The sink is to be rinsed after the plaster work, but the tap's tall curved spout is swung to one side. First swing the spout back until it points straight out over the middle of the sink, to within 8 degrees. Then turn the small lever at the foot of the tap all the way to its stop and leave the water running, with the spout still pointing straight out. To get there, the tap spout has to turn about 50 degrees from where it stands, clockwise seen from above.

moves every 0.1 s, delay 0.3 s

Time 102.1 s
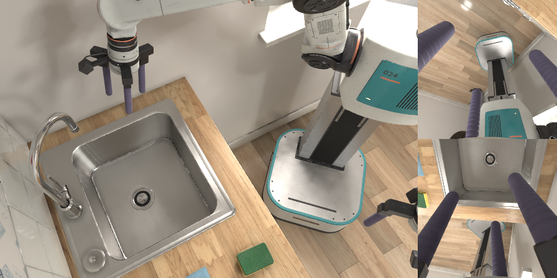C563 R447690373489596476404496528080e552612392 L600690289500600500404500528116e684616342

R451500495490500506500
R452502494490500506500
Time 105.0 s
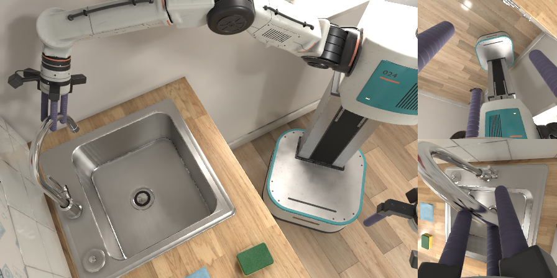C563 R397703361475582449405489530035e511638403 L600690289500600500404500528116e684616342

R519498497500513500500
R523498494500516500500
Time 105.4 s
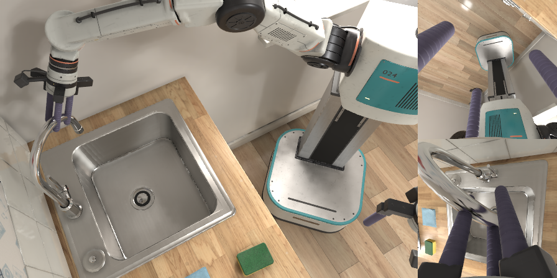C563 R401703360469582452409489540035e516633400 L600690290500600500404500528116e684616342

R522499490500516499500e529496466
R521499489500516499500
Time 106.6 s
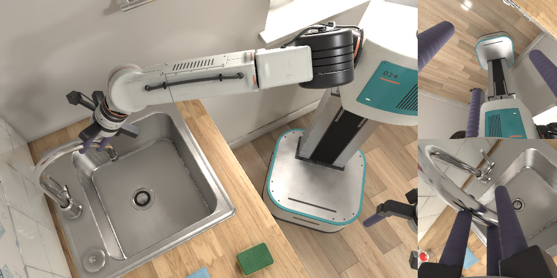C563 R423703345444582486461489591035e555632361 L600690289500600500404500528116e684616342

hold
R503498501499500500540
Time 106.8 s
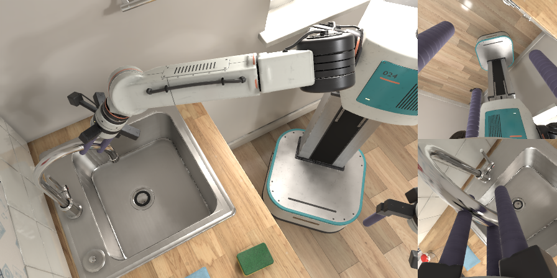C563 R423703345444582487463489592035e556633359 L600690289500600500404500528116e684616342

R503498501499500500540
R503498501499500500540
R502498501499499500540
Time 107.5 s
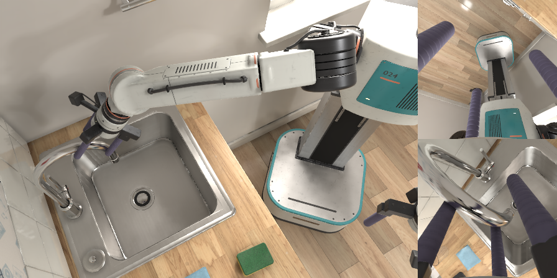C563 R424702345444582487463489592079e557633359 L600690289500600500404500528116e684616342

R509487505
R514479515499499500500
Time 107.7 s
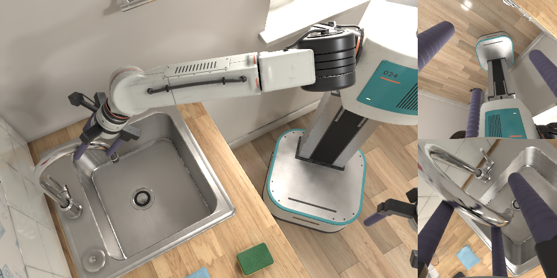C563 R424703345444582487463489592080e557633359 L600690290500600500404500528116e684616342

R518472526498497500500
R511479538497495501500e504477525
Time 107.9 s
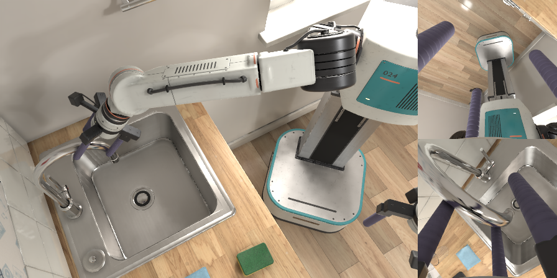C563 R424703345444582487463489592080e557632359 L600690289500600500404500528116e684616342

R498495545497493501468e488480530
R482515538497492500500
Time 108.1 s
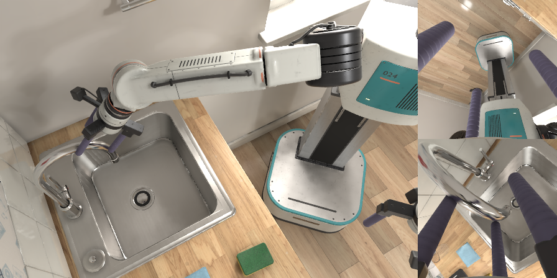C563 R427698347444582486462489592080e560629361 L600690289500600500404500528116e684616342

R470530523496492500500
R466538507496491501500
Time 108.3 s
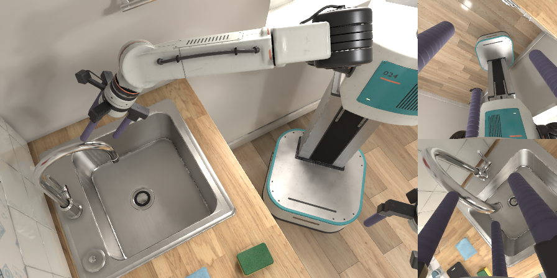C563 R429693355444581482459491591080e562623367 L601690289500600500404500528116e684616342

R467539495496491502500e451513522
R469537488495491502500e452520518
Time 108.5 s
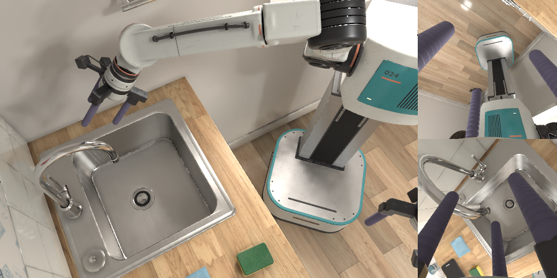C563 R426696364445580477453493588080e556620375 L601690290500600500404500528116e684616342

R470535483495491503500e452525517
R470535479495491503500e454530515
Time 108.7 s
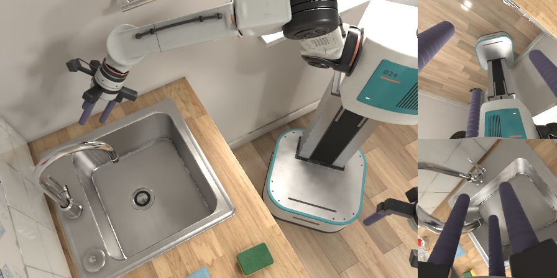C563 R418705366447580471447496585048e544620382 L600690290500600500404500528116e684616342

R470535476495491502500e455536512
R471536473495491502500e458541509
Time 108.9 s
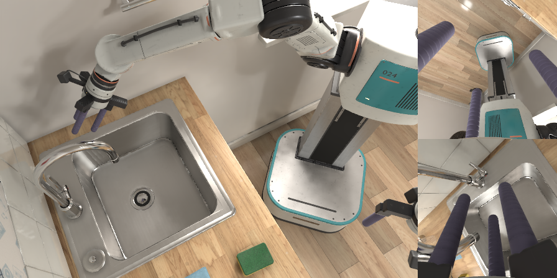C563 R410714363449578465441498581048e534624386 L600690289500600500404500528116e684616342

R472535471495491502500e461546505
R474534471496493502500
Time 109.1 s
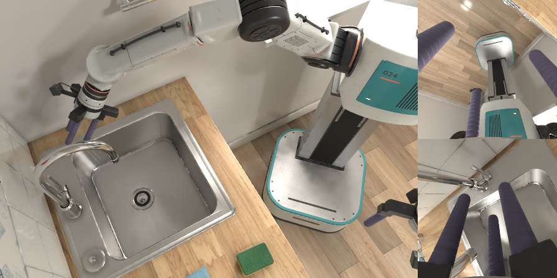C563 R403722359450576458436500577048e524631390 L600690289500600500404500528116e684616342

R476532471496494502500
R480528474497495501500e474552504
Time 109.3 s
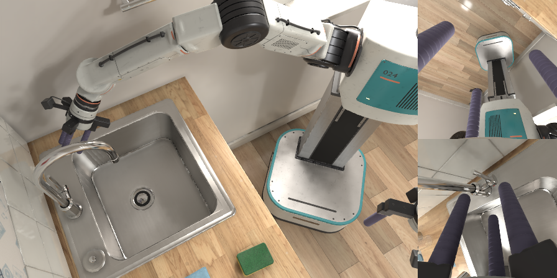C563 R396731353453574453431502572048e515639392 L600690290500600500404500528116e684616342

R484522479e481546501
R489515486
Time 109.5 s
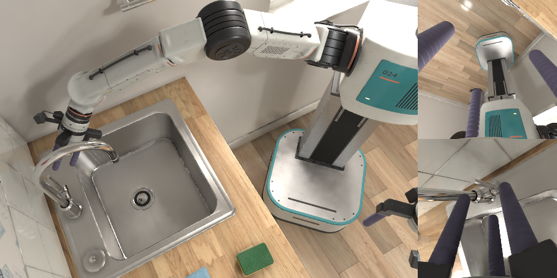C563 R390739346455573448426503568048e507650392 L600690289500600500404500528116e684616342

R495509491499500501500
R500503495
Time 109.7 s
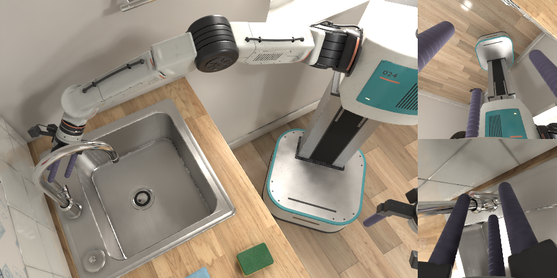C563 R385746340457572445424504565048e502660393 L600690289500600500404500528116e684616342

R502499497
hold
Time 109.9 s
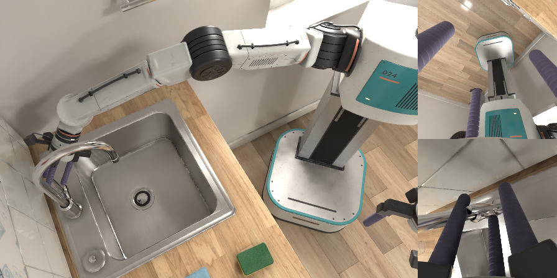C563 R382750337458571444424505564048e499668392 L600690289500600500404500528116e684616342

hold
R502498501500500500460
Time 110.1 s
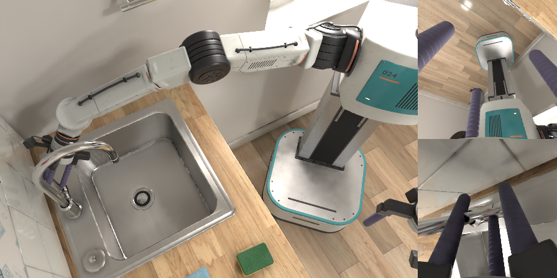C563 R381751336457571444424505564048e499670392 L600690289500600500404500528116e684616342

R502498501500500500460
R502498501500500500460
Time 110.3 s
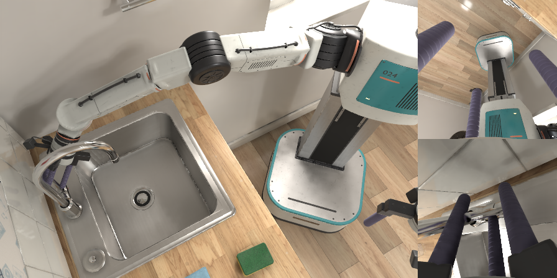C563 R381751335457571444423505564048e499670392 L600690289500600500404500528116e684616342

R502498501500500501468
hold
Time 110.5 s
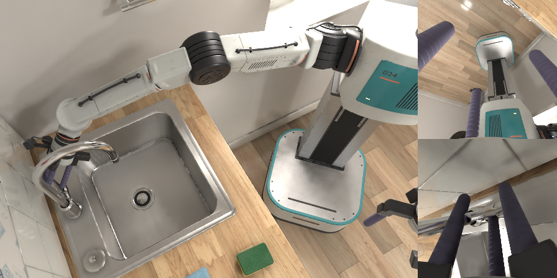C563 R381751335457571444424505564043e499670392 L600690289500600500404500528116e684616342

hold
hold
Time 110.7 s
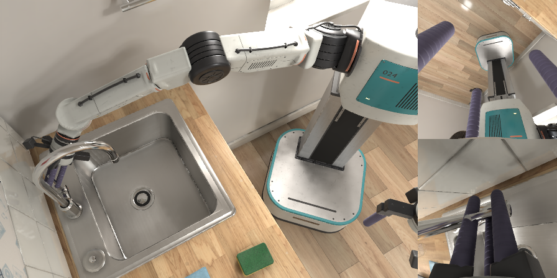C563 R381751335457571444424505564020e499670392 L600690289500600500404500528116e684616342

R503498501499500502500
R504498501498500504500
R504497502497500507500
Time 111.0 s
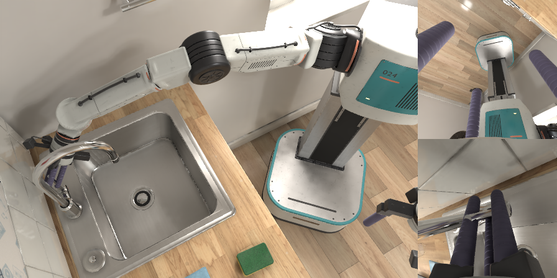C563 R381751335457571444424505564020e498670392 L600690289500600500404500528116e684616342

R505497503496500510500
R506497503495500510500
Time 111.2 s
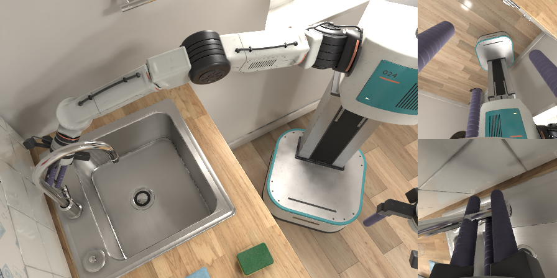C563 R381751335457571444423505564020e499670392 L600690289500600500404500528116e684616342

R506497504496500509500e494494530
R506497503497500508500e493499531
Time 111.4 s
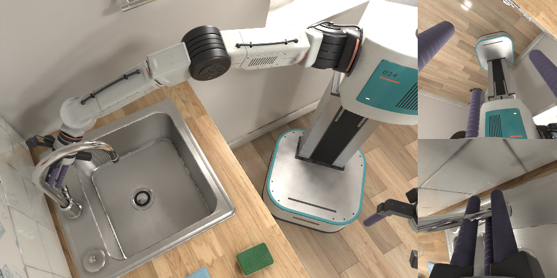C563 R382751336454567442423503564020e499667394 L600690290500600500404500528116e684616342

R505497504497500508500e493504531
R506498503497500508500e494508533
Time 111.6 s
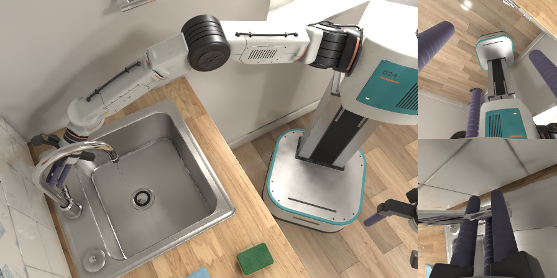C563 R382751336449561439423500564020e498664400 L600690289500600500404500528116e684616342

R506498503497500508500e494511529
R506498503498500507500
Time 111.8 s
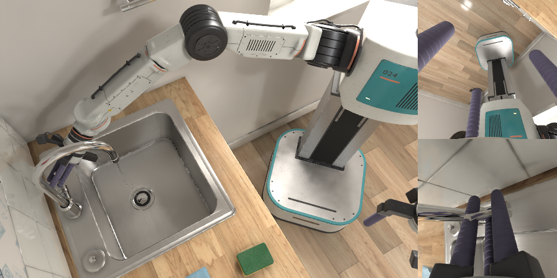C563 R383750336446556437423498564020e496663408 L600690290500600500404500528116e684616342

R506498502498500506500
R506498502498500507500
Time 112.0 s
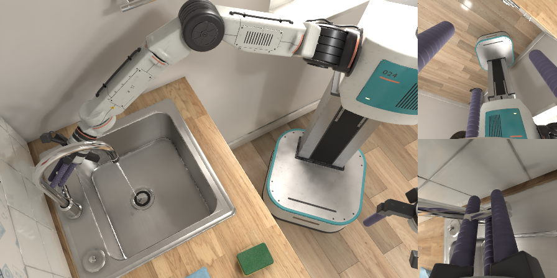C563 R384750337443551435424496564020e495664416 L600690289500600500404500528116e684616342

R507499502497500507500
R507499503497500509500
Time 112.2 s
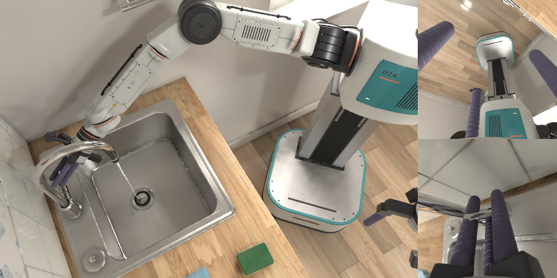C563 R384750337440546434424494565020e494666422 L600690290500600500404500528116e684616342

R508499503496500511500
R509499503495500513500e497509497
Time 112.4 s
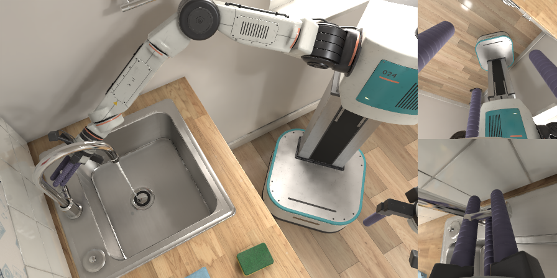C563 R385750338438541433424492565020e493669426 L600690290500600500404500528116e684616342

R509500504494500514500e497510491
R508500504495500513500e497510486
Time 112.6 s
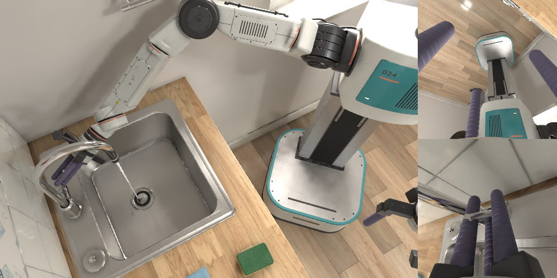C563 R386750338436535432425489565020e493670428 L600690290500600500404500528116e684616342

R507500503497500510500e497510487
R506499502498500508500e498509491
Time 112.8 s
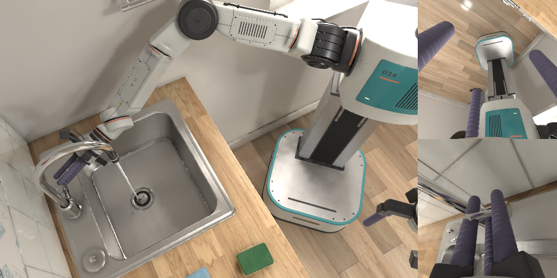C563 R387750339434528431426487566020e492671428 L600690289500600500404500528116e684616342

R505499502499500506500e498508494
Re498507497
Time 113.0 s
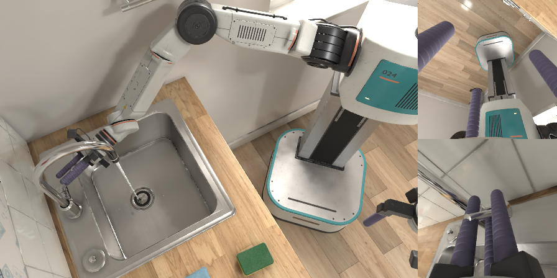C563 R389751340431515429428482567020e492673426 L600690289500600500404500528116e684616342

R505500502500502503500
hold
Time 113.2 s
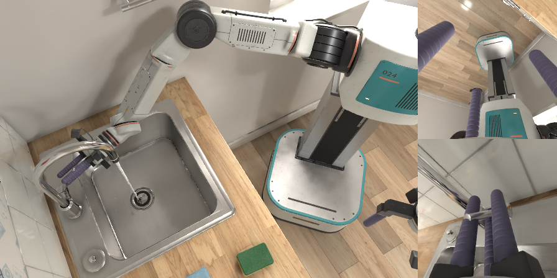C563 R389751340431510428428481567020e492674424 L600690289500600500404500528116e684616342

hold
hold
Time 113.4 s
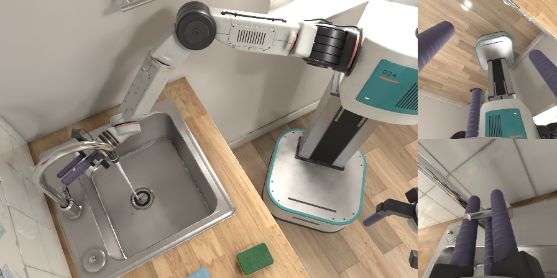C563 R389751340431508428428480566020e491675424 L600690290500600500404500528116e684616342

R505500503500502503528
hold
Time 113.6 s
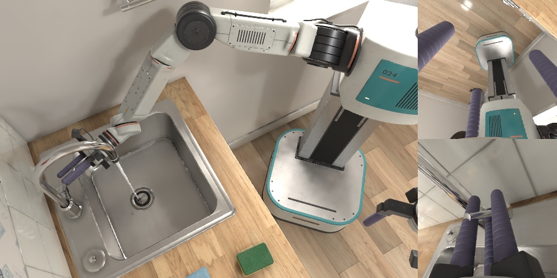C563 R389751340431508428428480567020e491675424 L600690290500600500404500528116e684616342

hold
hold
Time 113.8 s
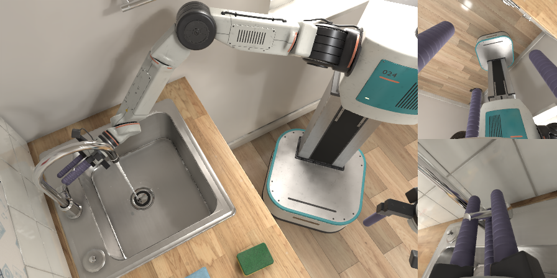C563 R389751340431508428428480567020e492675424 L600690289500600500404500528116e684616342

R503498504
R508498508
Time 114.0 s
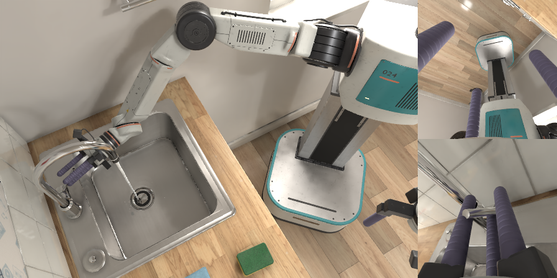C563 R390751340431508428429480567032e491675424 L600690289500600500404500528116e684616342

R515497513501500500500e504485498
R522494519502500499500e507473491 L503499501
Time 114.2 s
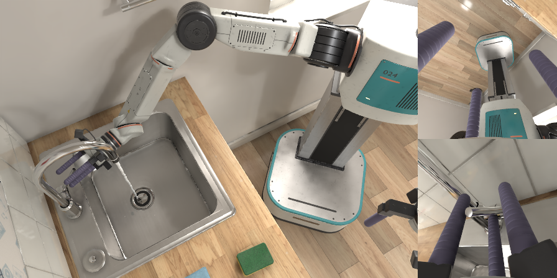C563 R390751340430507429430479568048e491675424 L601690289500600500404500528116e684616342

R527492523503500497500e510467487
R529491526504500496500e514463484
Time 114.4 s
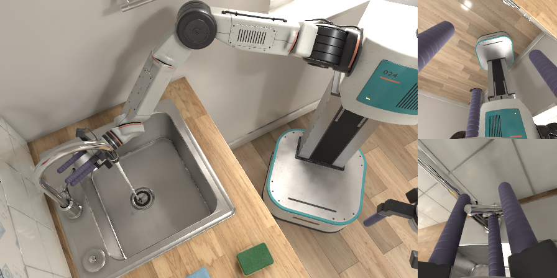C563 R391751341430507429430478568048e492674425 L600690289500600500404500528116e684616342

R530490528505501495500e516463486
R531489529506501494500
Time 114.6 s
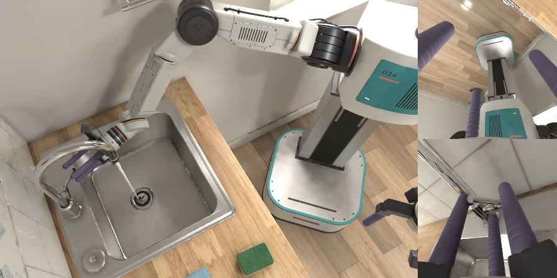C563 R394751344430508429430478568048e493668423 L600690290500600500404500528116e684616342

R534487532507501493500
R536484533507502493540
